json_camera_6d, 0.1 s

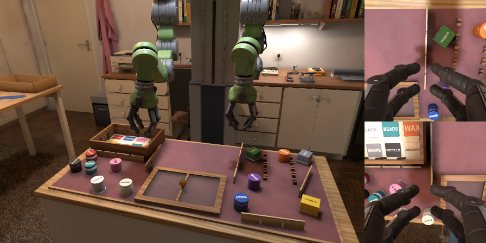R -137 25 888, -8 90 43, 96 19 -22, 15, tips 18 -16 146, 18 15 146, -18 15 146, -18 -15 146. L 209 12 890, 3 91 40, 95 10 -31, 15, tips 18 16 147, 18 -15 147, -18 -15 147, -18 15 147. Base. Camera 1374, -3 -92 -40
{"right": {"position": [-0.137, 0.025, 0.888], "rotation": [0.280, -0.394, 0.875, 0.956, 0.193, -0.219], "gripper": 0.015, "thumb": [0.018, -0.016, 0.146], "index": [0.018, 0.015, 0.146], "middle": [-0.018, 0.015, 0.146], "ring": [-0.018, -0.015, 0.146]}, "left": {"position": [0.209, 0.012, 0.890], "rotation": [0.325, -0.393, 0.860, 0.945, 0.103, -0.310], "gripper": 0.015, "thumb": [0.018, 0.016, 0.147], "index": [0.018, -0.015, 0.147], "middle": [-0.018, -0.015, 0.147], "ring": [-0.018, 0.015, 0.147]}, "base": [0.000, 0.000, 0.000]}

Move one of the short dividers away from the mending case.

{"right": {"position": [-0.137, 0.047, 0.898], "rotation": [0.281, -0.395, 0.875, 0.956, 0.194, -0.219], "gripper": 0.015, "thumb": [0.018, -0.016, 0.146], "index": [0.018, 0.016, 0.146], "middle": [-0.018, 0.015, 0.146], "ring": [-0.018, -0.015, 0.146]}, "left": {"position": [0.210, 0.032, 0.899], "rotation": [0.325, -0.393, 0.860, 0.945, 0.103, -0.310], "gripper": 0.015, "thumb": [0.018, 0.016, 0.147], "index": [0.018, -0.015, 0.147], "middle": [-0.018, -0.015, 0.147], "ring": [-0.018, 0.015, 0.147]}, "base": [0.000, 0.000, 0.000]}
